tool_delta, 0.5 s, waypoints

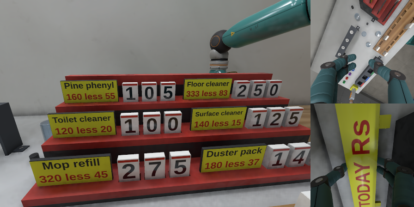R 218 183 493, 0 100 -2, 9 -2 -100, 64, tips 0 -42 145, 12 39 146, -12 40 146. L -390 -143 177, -3 100 4, 59 5 -80, 29, tips 0 24 145, 12 -22 147, -12 -22 147. Base. Head -21 18. Camera 215, 0 31 95, 100 0 0

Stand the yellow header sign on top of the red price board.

R492503391501501499485t500526494i500479496m500479496 L500500500500500500501t500500500i500500499m500500499 B500500500 E502498
